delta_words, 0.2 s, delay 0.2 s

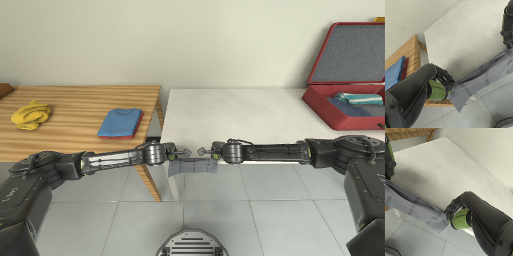R 103 574 349, -8 100 -3, -1 3 100, 0, tips 12 49 120, 20 58 125, 4 59 125, -12 52 121, -28 54 109. L -92 573 343, 7 100 -3, 1 -3 -100, 0, tips 18 -50 120, 26 -61 126, 4 -56 123, -12 -54 121, -28 -56 109. Base. Head 0 46. Camera 625, 0 72 69, 100 0 0

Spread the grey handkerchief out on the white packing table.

R down 20 away 28 tipnear 8 ccw 1t507523487i499480491m501490495r500500500l500500500 L down 20 away 26 tipnear 8 ccw 1t501479487i494521491m500503498r500500500l500500500 B500500500 E500500
